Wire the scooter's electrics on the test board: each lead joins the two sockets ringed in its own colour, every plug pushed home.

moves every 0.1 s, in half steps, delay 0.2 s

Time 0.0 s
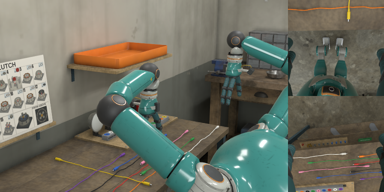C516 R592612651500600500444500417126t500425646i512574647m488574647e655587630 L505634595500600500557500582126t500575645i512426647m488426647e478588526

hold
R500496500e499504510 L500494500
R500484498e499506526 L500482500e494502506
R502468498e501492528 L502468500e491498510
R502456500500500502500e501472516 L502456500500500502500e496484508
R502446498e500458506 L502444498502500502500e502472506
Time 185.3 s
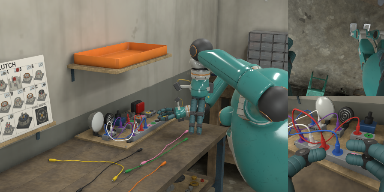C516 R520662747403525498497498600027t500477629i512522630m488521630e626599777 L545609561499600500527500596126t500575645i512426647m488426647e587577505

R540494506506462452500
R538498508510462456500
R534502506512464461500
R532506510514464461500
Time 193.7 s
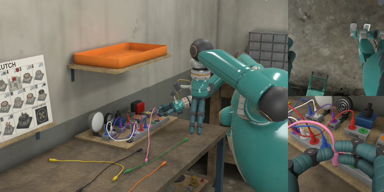C516 R514662758403525495495501600002t500488630i512506630m488510632e625603777 L545609561500600500527500596126t500575645i512426647m488426647e587577505

R472502501
R490502499
hold
hold
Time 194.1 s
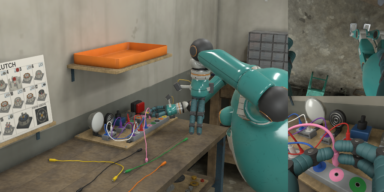C516 R506663758402517502502500600003t500488630i512506630m488510632e620608777 L545609561500600500527500596126t500575645i512426647m488426647e587577505

hold
hold
hold
R500508498
R502516498
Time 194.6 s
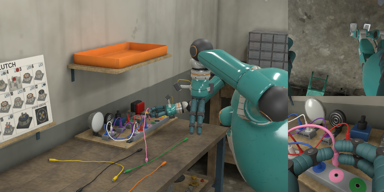C516 R506663758402517502502500600003t500488630i512506630m488510632e620608777 L545609561500600500527500596126t500575645i512426647m488426647e587577505

R502520498
R502518498
R502516500
R500516500
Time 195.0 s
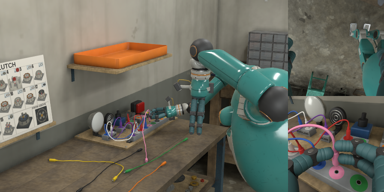C516 R506666758402517502502500600003t500488630i512506630m488510632e620611776 L545609561500600500527500596126t500575645i512426647m488426647e587577505

R498512500
R498510500
R500508500
R500508500
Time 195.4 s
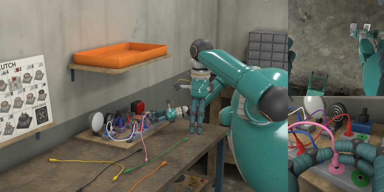C516 R506669758402517502502500600003t500488630i512506630m488510632e619613776 L545609561500600500527500596126t500575645i512426647m488426647e587577505

R500508500
R502512500
R502516500t500519486i500486491m500483489
R502524500t500520485i500485490m500481488
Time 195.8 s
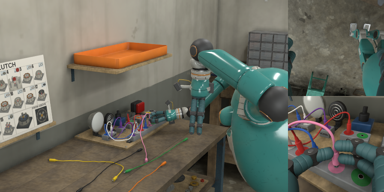C516 R506670758401517502502500600003t500488630i512506630m488510632e619614776 L545609561499600500527500596126t500575645i512426647m488426647e587577505

R504528500t500522483i500483489m500480487
R506532500
R504526500
hold
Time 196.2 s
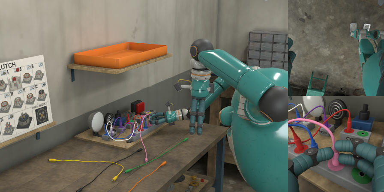C516 R506672758401516502502500600003t500488630i512506630m488510632e618616776 L545609561500600500527500596126t500575645i512426647m488426647e587577505

hold
R504518500500498496500
R502510500
R502504500
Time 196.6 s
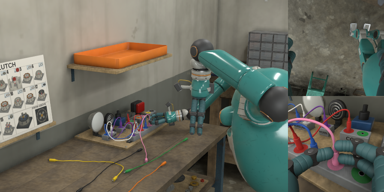C516 R506672758401516502502500600002t500488630i512506630m488510632e618616776 L545609560500600500527500596126t500575645i512426647m488426647e587577505

R502498500
hold
R500498500
Rt500520485i500485491m500482488
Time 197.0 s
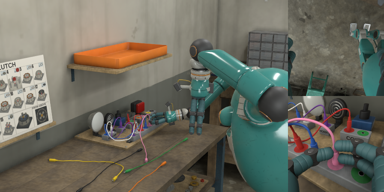C516 R506672758402517501501500600002t500488630i512506630m488510632e619615776 L545609561500600500527500596126t500575645i512426647m488426647e587577505

Rt500517488i500487493m500484490
Ri500488493m500485490
Rt500511492i500494495m500491493
R500500500t500499497i500506499m500503497
R504500498t500491500i500514500m500511498
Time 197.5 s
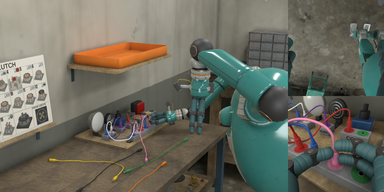C516 R506672758401517501501500600003t500488631i512506630m488510632e619615776 L545609561499600500527500596126t500575645i512426647m488426647e587577505

R508500500t500489501i500515501m500512500
R518496501t500491501i500511501m500509501
R528488497t500496499i500505500
R534480498t500499499i500501500
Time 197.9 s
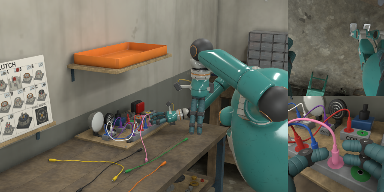C516 R508671758401517501501500600025t500478630i512520631m488520631e620614776 L545609561500600500527500596126t500575645i512426647m488426647e587577505

R538476500
R534478500
R524482499
R514490499
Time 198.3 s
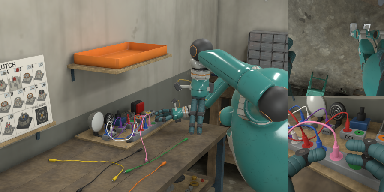C516 R516667758402517501501500600027t500477629i512521631m488521631e626607777 L545609561500600500527500596126t500575645i512426647m488426647e587577505

hold
hold
hold
R524486499499496490500
R546472496499488478500
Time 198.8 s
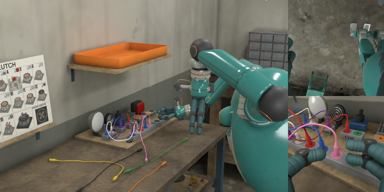C516 R518665758401517501501500600027t500477629i512521631m488521631e627605777 L545609561500600500527500596126t500575645i512426647m488426647e587577505

R549470491502478466500
R543480484504474458500
R537488482504474458500
R529494479506476460500
